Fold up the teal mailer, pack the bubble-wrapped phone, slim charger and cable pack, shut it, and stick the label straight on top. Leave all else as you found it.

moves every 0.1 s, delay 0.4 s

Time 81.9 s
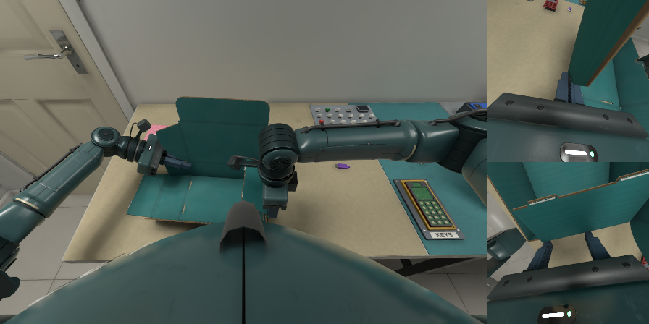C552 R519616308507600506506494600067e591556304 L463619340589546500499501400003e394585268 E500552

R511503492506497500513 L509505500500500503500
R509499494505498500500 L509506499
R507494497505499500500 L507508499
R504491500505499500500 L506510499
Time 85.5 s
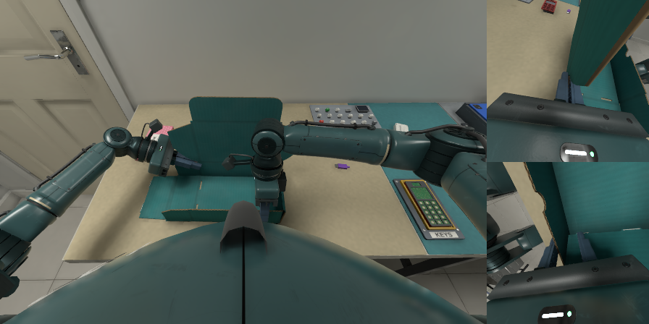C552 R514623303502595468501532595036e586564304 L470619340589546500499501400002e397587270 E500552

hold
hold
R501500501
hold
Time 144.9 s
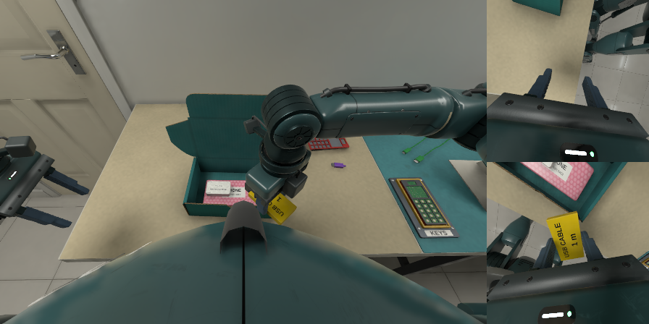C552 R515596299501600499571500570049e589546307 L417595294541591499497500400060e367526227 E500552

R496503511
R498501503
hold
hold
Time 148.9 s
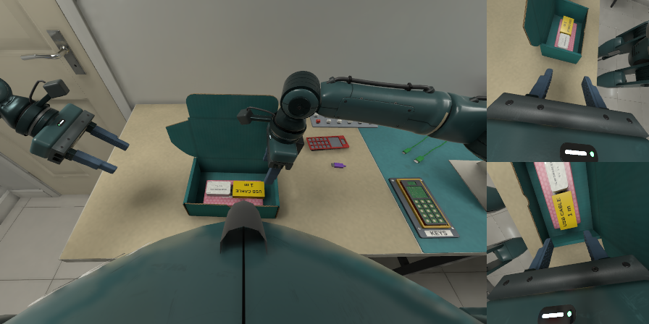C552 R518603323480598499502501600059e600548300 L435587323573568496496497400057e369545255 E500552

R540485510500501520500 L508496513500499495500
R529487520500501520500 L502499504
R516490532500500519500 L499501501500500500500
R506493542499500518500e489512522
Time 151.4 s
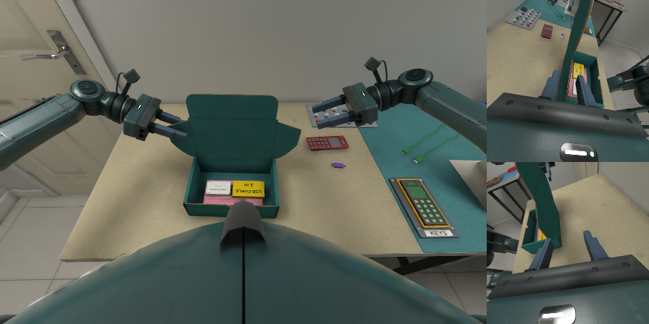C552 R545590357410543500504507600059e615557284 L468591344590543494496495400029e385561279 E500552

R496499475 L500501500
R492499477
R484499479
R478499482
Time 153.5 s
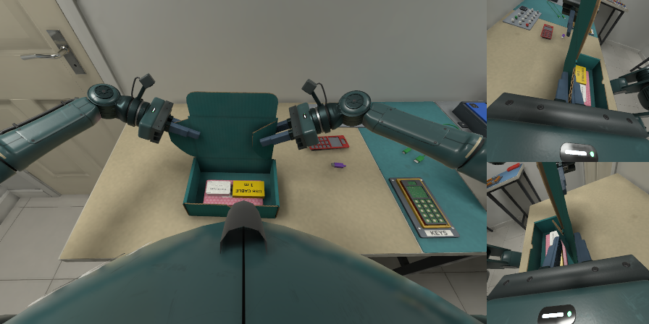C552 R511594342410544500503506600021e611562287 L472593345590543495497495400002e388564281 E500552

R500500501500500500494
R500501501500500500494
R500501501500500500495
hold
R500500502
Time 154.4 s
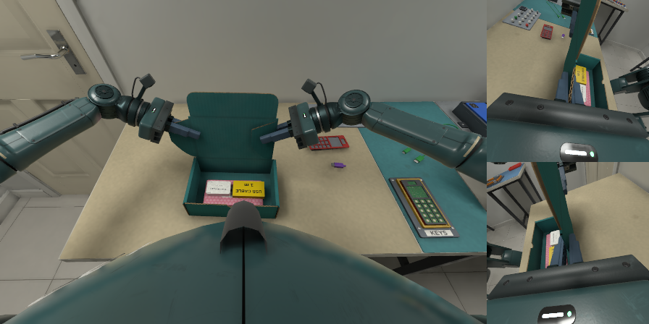C552 R511594342410544499502507600007e610562287 L473593345590543495496496400002e388564282 E500552

L484493501e493491496
R500500500500502500500 L473487502500499500534
L465484502
L461483503500500500526
L463485507
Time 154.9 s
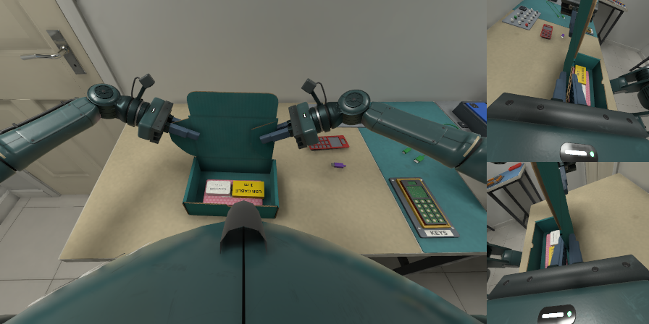C552 R511594343410543499502507600007e610562287 L472593345590543494496495400013e387563281 E500552

L469491512500500500510
L485508523
L503524532e526508529
L518530527e527509527
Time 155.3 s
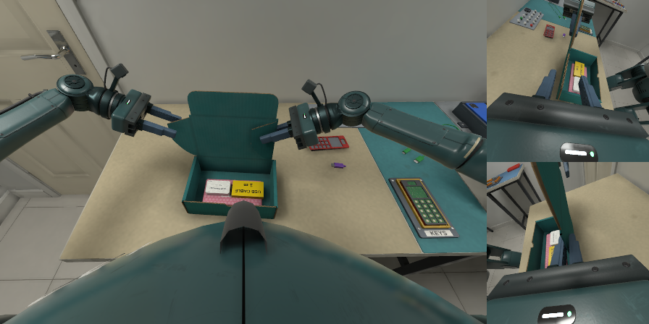C552 R511594343410543500503507600007e611562287 L458586346590543495497495400049e383559278 E500552

L524525514
L519518495
L515516479
L515514473
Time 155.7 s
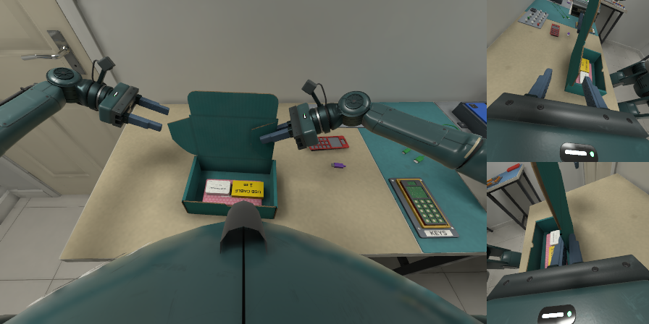C552 R511594343410543500503507600007e611562287 L450589355590543495497495400059e388560284 E500552

L519513474
L524512477
L527509481
L527503487
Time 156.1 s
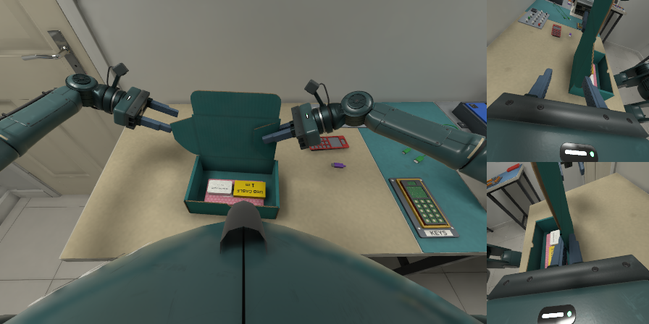C552 R513594343410544500504507600007e611562287 L454592356591541494496494400059e390562286 E500552

L527501491501499501497
L526500496e504500505
L523500501500499500484e506499508
L520500504
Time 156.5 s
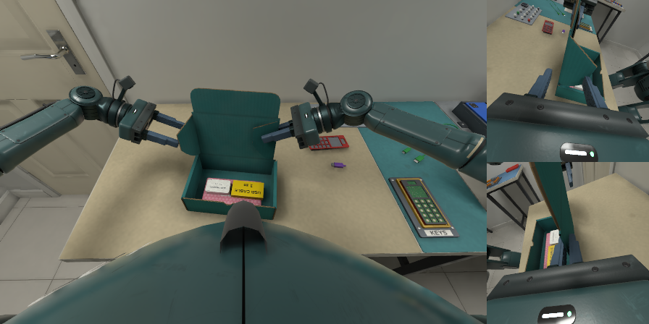C552 R512594343410544501504507600007e611562287 L462595345590542493495494400059e385563279 E500552

L516501504500500500479
L512501502
L509500498500500500490
L505500498500500500485
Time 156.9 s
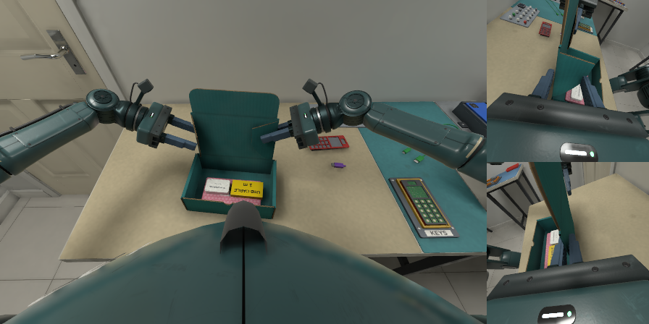C552 R512594343410544501504506600007e611562287 L472595343590543494496495400047e387564280 E500552

hold
hold
R500500502500501500513 L501500499500500500494
R501500502 L501500499500500500494
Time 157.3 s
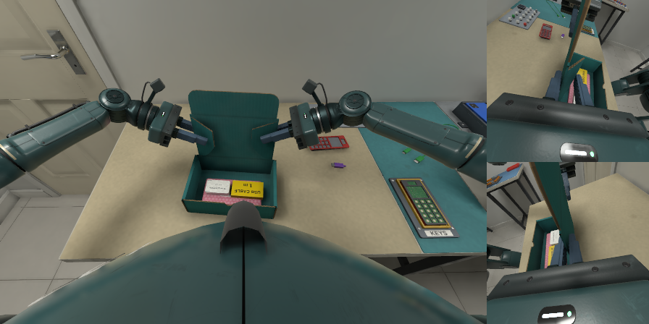C552 R511594343410544500503507600007e611562287 L478595344590543495496495400025e389565283 E500552

R503498500500501500523
R516493499
R529486498500501500520
R541481498
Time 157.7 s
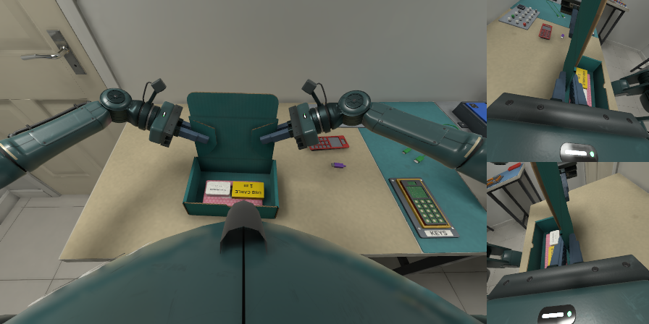C552 R511594343410544499503507600012e611562287 L478595344590543494496495400008e390565283 E500552

R543477500500500498506e519481485
R528474516501499489500
R509471532501499480500
R493473537501499476500
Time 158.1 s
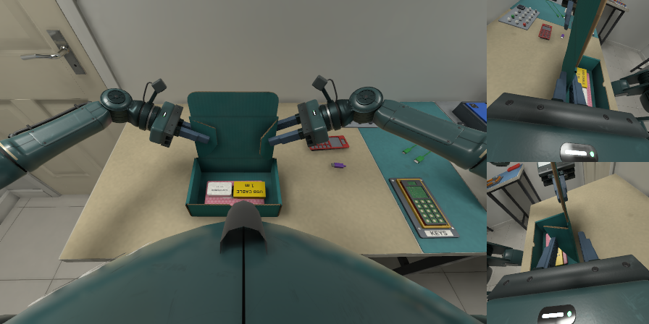C552 R518591342410544501504506600044e615560284 L478595344590543495496495400008e390565283 E500552

R484476534501499476500
R472482524500499478500
R461488515499499480500e455469535
R452494508498499483500e449473531
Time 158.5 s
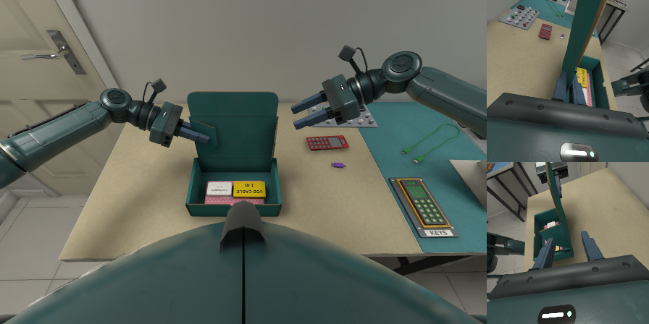C552 R530580349418557500504505600050e616550286 L478595344590543495496495400008e389565283 E500552

R447496503498499484500e443478527
R445498501498499484500e437479522
R447497501498499485500
R457497500499499489500
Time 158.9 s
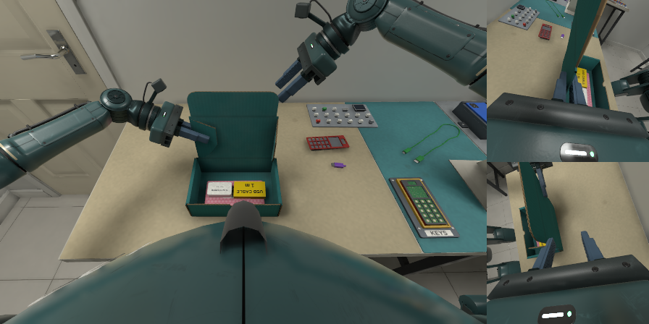C552 R519572360442581499503503600050e598536303 L478595344590543495496495400008e390565283 E500552

R470499499499499492500
R485499500
R495500500500500499500
hold
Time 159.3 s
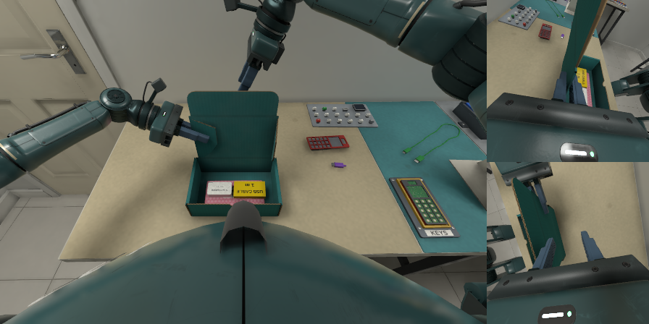C552 R496570361463593495502506600050e571527313 L478595344590543495496495400008e390565283 E500552

hold
R499501487500498498500
R499503474500496495500
R500504473500496492500
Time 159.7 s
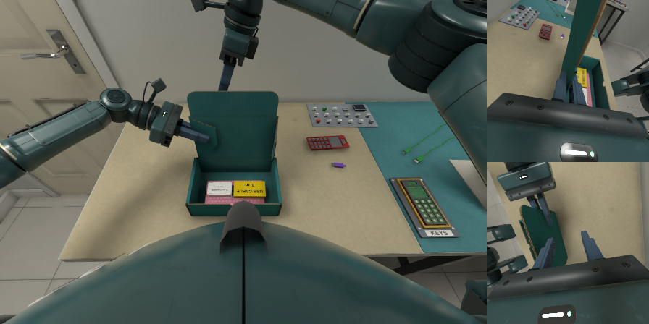C552 R488569361470595494502507600050e559525314 L478595344590543495496495400008e390565283 E500552

R500506478500498490497e496490499
R499510480499500488500
R499516480499500487500
R499521482499499487500
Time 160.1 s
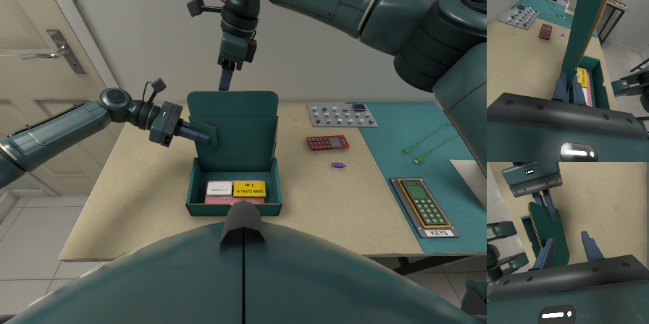C552 R487570356474596494499506600050e561524313 L478595344590543495496495400008e390565283 E500552

R499523486499500489496
R499521489500500493500
R499518492 L500499503499498500514
R499515494 L498499503
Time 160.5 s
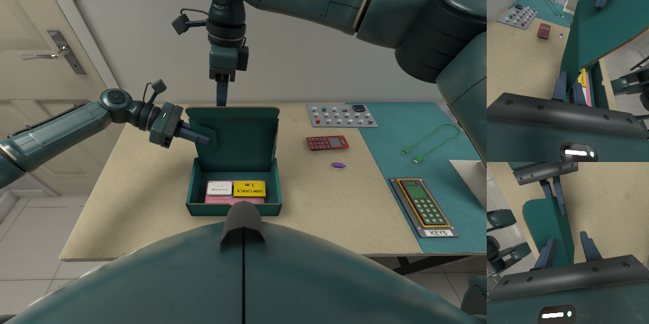C552 R488573347491599494499506600047e558521313 L478595343590543494495496400008e389565283 E500552

R499512498499500500500 L494496503499499500527
R499509500498500500500 L479490502
R499508500498500500500 L464485503500499500521
L456486506501500500500
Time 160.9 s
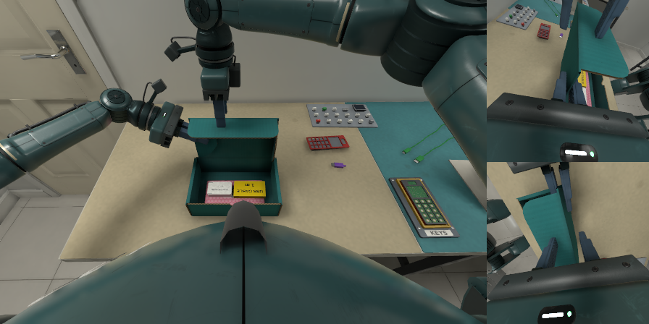C552 R488580343502600494499506600042e555522313 L478595343590543494495496400012e389565283 E500552

R499505499 L456494512501501501507e493489497
R499507495502500500500 L466513526503503504500
R499510491504500500500 L481533535504504506503
R499513486507500500500 L504544529503505507500
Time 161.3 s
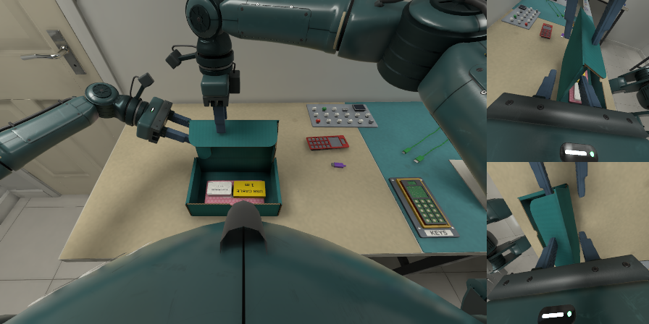C552 R488582342502600491499509600043e554524313 L470591344590544495497495400048e386562280 E500552

R499515481509501500500e512495499 L522547519502505507500
R499519478511501501500 L536547509501505507500
R499522478512500501500 L542545502500505506500
R500523480512500500500 L543536496500503504500e525511510
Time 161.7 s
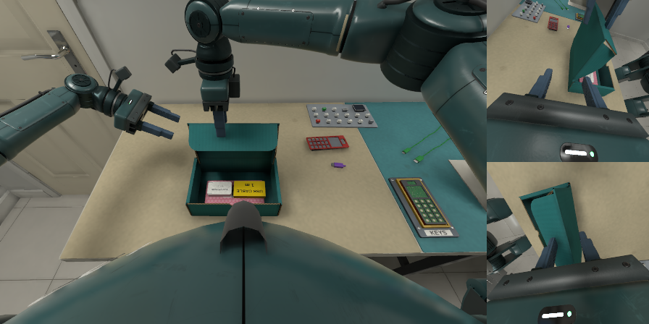C552 R488583339502600493499507600043e556524314 L455596354587548493493499400058e390561286 E500552

R500522481512500500500 L541525491501501502503
R500523482511500500500 L532515490501500501500
R500526484511500499500 L523510492
R500527486515500499500 L512506496
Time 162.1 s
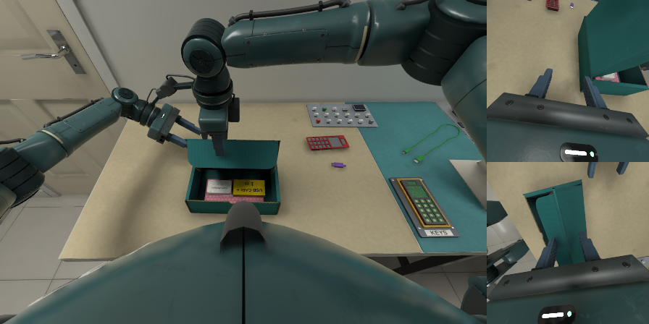C552 R488588329501600508499492600043e561522313 L468615359582556487485500401058e405568295 E500552

R500528489519500500500 L506503496
R500527491521500500500
R500524493520499500512
R499516492509499500500
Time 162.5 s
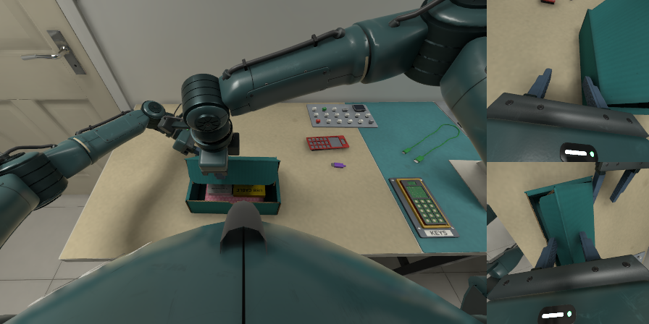C552 R488598320501597525499475597044e559522313 L482623356580558488484501401060e410571296 E500552

R499507489497500500525e496502500
R500504490491500500500
R500506490489500500500 L500500500
R500510492
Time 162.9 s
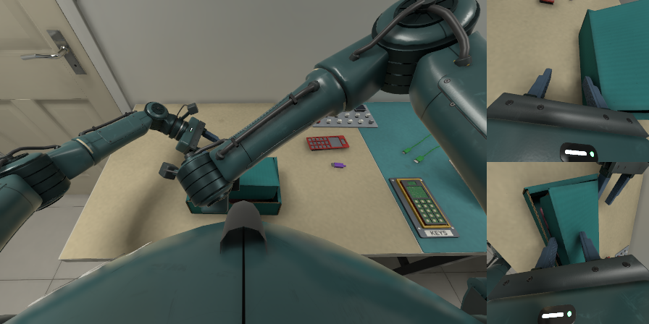C552 R488608315501585553499447585045e548525313 L483623355580558487484501401060e411572296 E500552

R499514494497500500500
R499516496
R499516497
R500517498
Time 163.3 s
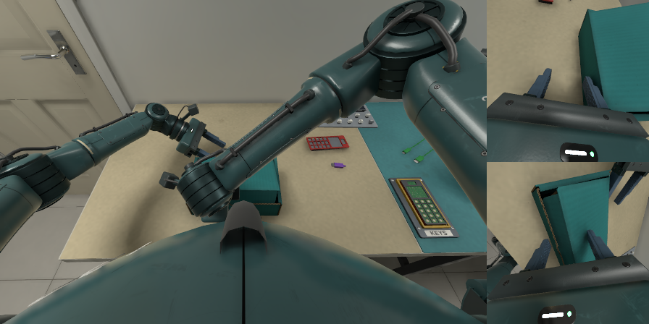C552 R488611311501589545499455589070e549527313 L484623355580558487484500401061e410572295 E500552

R500516499
R500511500
R500509500
hold
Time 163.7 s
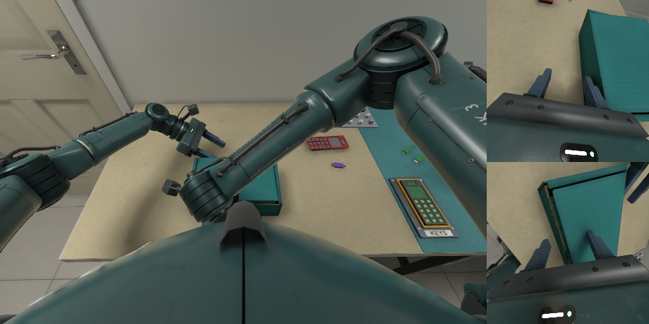C552 R488617309501590543499457590070e547531313 L484623355580558487484501401061e410572295 E500552

hold
hold
hold
hold
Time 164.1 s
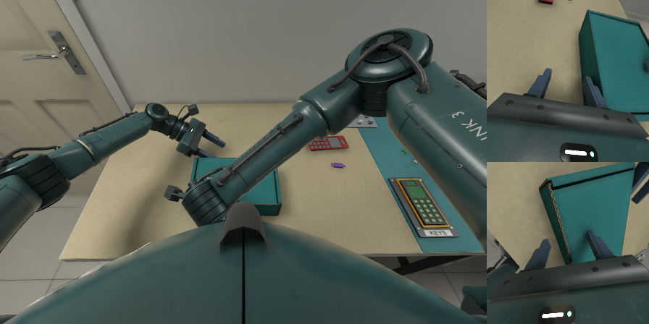C552 R488620309501589545499455589071e546534314 L483623355580558487484501401061e410572296 E500552

L499501502
hold
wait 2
R500496497 L494491508499500501500
R502483496496499500496e506484500 L489482513498498502492
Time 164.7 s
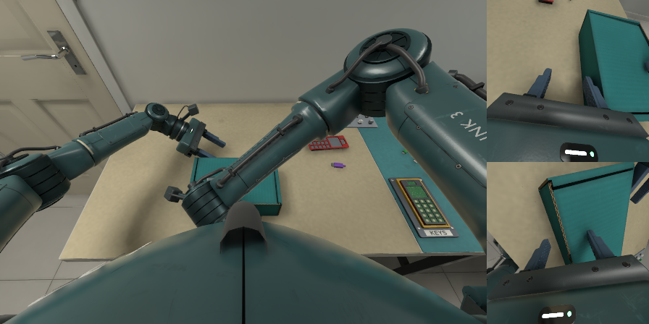C552 R488620309501589545499455589071e546534314 L483623355580558487484501401061e410572296 E500552

R508469502500498501500e518475501 L487473508493489509500
R517464507504496503494e529472500 L486469499488479517489
R530471518508494506500 L486468493486474521500
R540481527511491509494 L488471490484472522494
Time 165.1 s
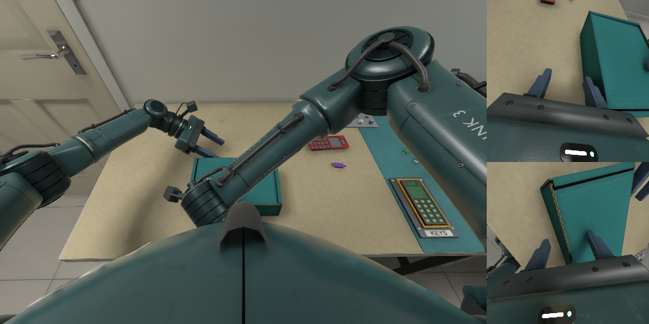C552 R488618308501590544499456590070e546533313 L482621357580559487484500401061e411571296 E500552

R546487530512490510500 L492475486484470521500e485462501
R547487528513490509494 L496478481485469520496e491464502
R547489524513490509500 L501482476487467518500e497468504
R549492520513489509493 L505486473488466517497
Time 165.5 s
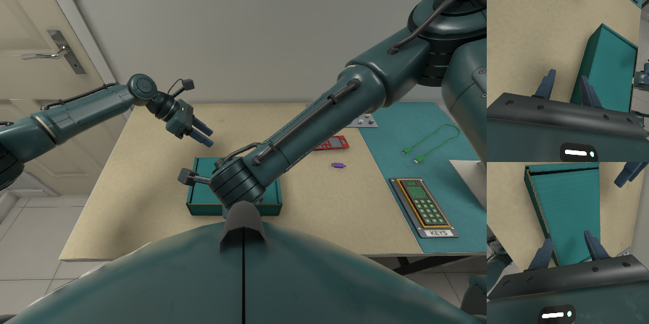C552 R498605314491586551496449586057e559522313 L476608356565576499518483403041e400559295 E500552

R551494515514489510500 L508490469489465516500
R552496511514490510494 L511491467489465516497
R552499506513490510500e564526420 L511491466490465515500
R550501502513490509493 L510492468491467514500
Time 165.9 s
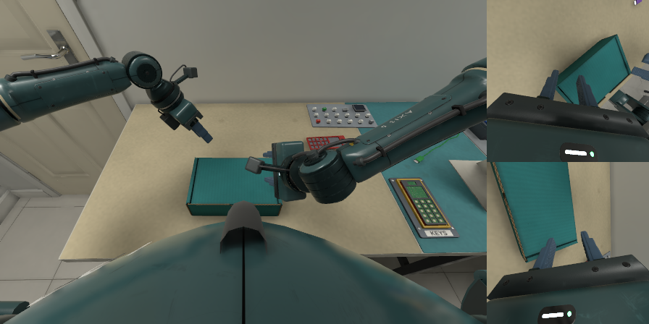C552 R518600325470572562492433574045e592519305 L475599347539592507566478428033e395543296 E500552

R537502499509493506500 L507495478494478510500
R522502499505496503500 L503498489496489505500
R511500501503497502500 L500499496498495502500
R510500501503498502500 L501499497499497501500
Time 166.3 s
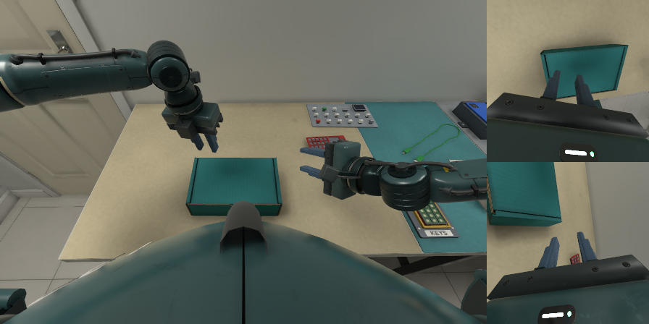C552 R540599329449552568493418557032e625528275 L478595333512599507596490475030e401535301 E500552

R511500500503498502500 L502499496499497501500
R512500500503498502500 L502499496499497501500
R511499500503498502500 L501499497499497501500
R511500500503498502500 L501499497499496502500
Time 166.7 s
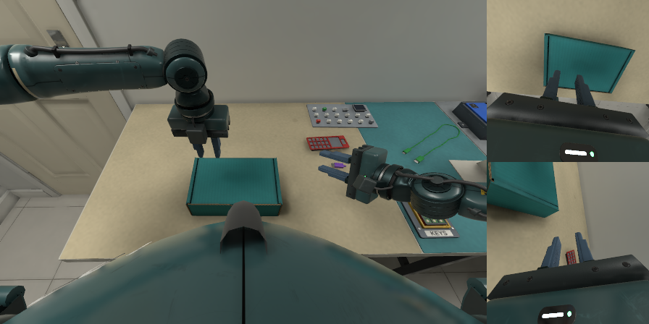C552 R549599329442544568494414550029e634536255 L480593328503600503600497492030e407532304 E500552

R511501500503498502500 L501499496499496502500
R511501500502498502497 L501500496499497501500
R512500500503498502500 L501500498499498501500
R514500500504497502500
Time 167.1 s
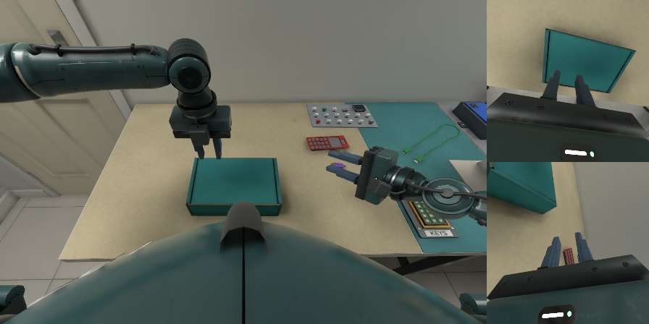C552 R554599329439539569495411546029e635538248 L480593327501600502600499497030e408532305 E500552

R515501499504497503500 L500500500
R512501499503497503500
R506500499
hold
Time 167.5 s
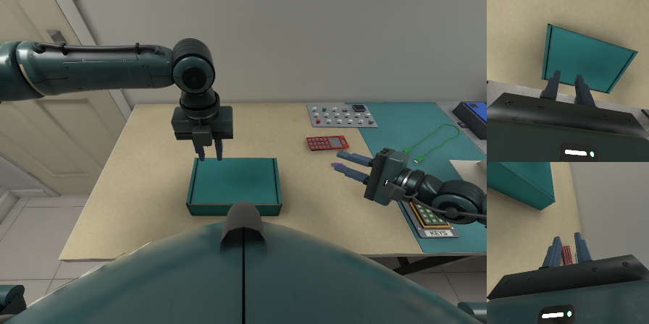C552 R559600329436534568496409542026e635539244 L481593325499600501600501501030e409531305 E500552

hold
R500500500
hold
hold
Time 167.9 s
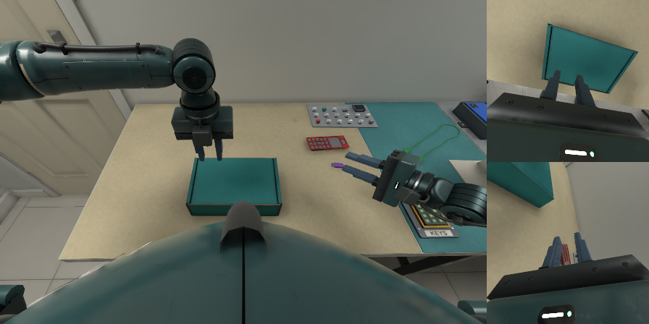C552 R564600329432530567498408539026e636538242 L481593325499600500600501501030e409531306 E500552

L500500499
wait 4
B500498500
B500497500
B500495500
B499494500
B499492500
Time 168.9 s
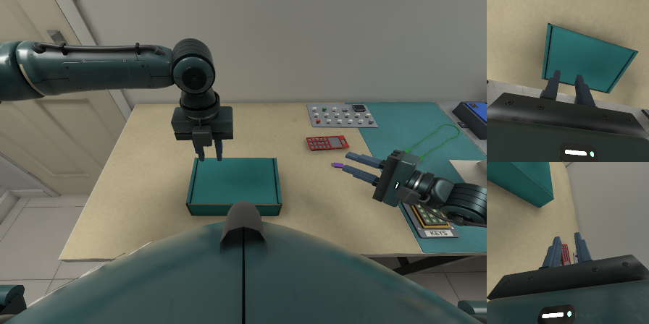C552 R564600329432530567498408539026e636538242 L481593325499600500600501501030e409531305 E500552

B498491500
B498489500
B498488500
B498487500
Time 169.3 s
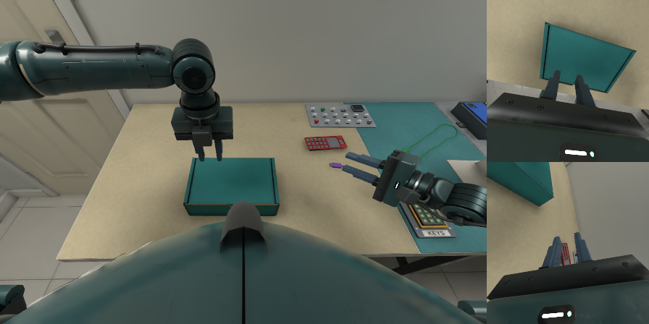C552 R564600329432530567498408539026e636538242 L481593325499600500600501501030e409531305 E500552

B498485500
B498484500
B498482500
B497481500
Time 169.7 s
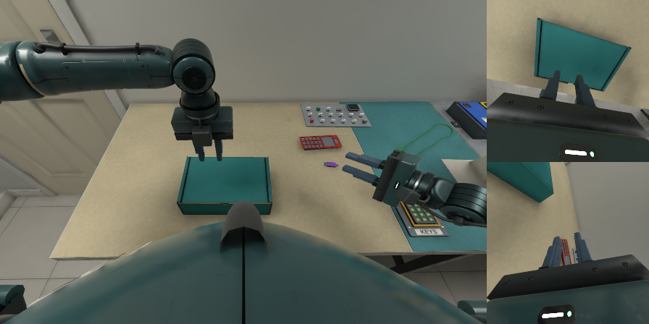C552 R564600329432530567498408539026e636538242 L481593325499600501600501501030e409531306 E500552

B497480500
B497479500
B497477500
B496476500
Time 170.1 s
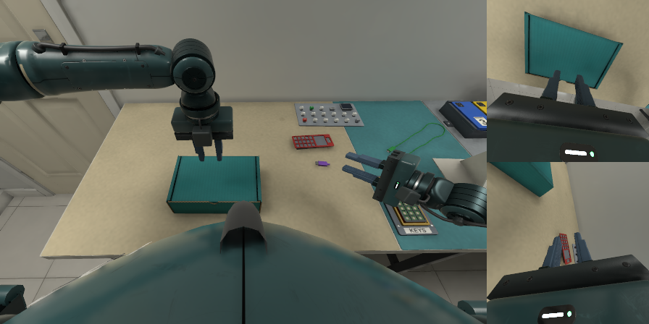C552 R564600329432530567498408539026e636538242 L481593325499600500600501501030e409531305 E500552

B496475500
B496473500
B496472500
B496471501
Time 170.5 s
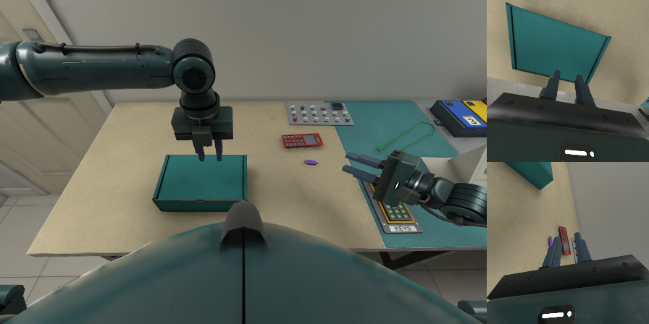C552 R564600329432530567498408539026e636538242 L481593325499600500600501501030e409531305 E500552

B496470501
B495469500
B495469500
B495468500
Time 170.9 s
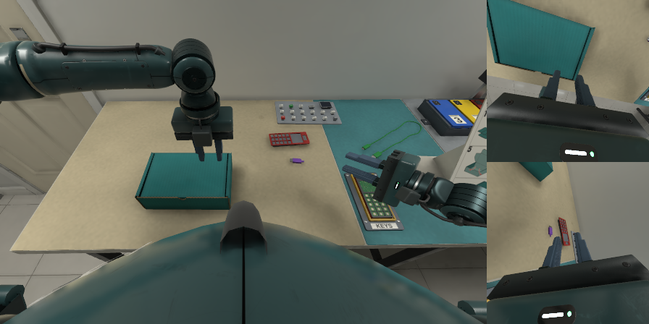C552 R564600329432530567498408539026e636538242 L481593325499600500600501501030e409531305 E500552

B495467500
B495465500
B495465500
B495464500
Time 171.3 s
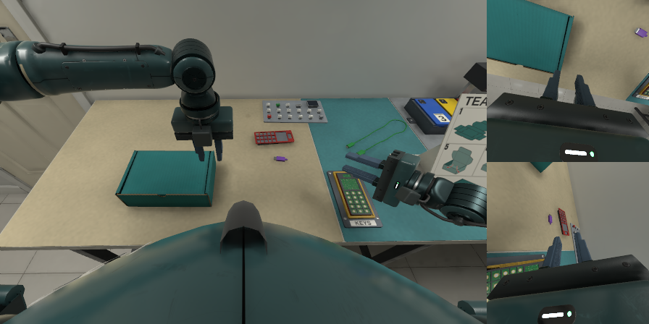C552 R564600329432530567498408539026e636538242 L481593325499600501600501501030e409531306 E500552

B495463500
B494463500
B494462500
B494462500
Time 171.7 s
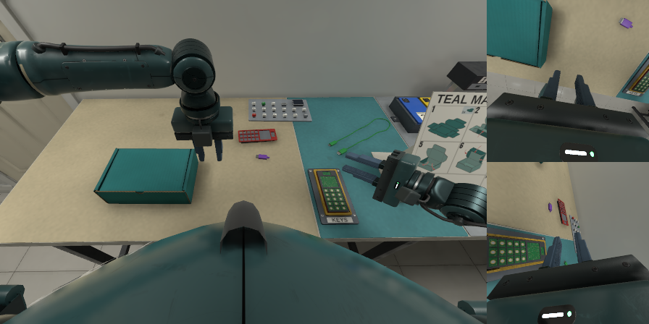C552 R564600329432530567498408539026e636538242 L481593325499600500600501501030e409531306 E500552

B494461500
B494461500
B495460500
B495460500
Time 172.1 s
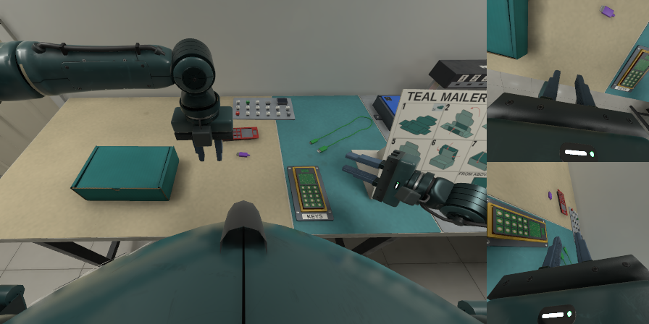C552 R564600329432530567498408539026e636538242 L481593325499600501600501501030e409531306 E500552

B494460500
B494460501
B494459501
B494459500
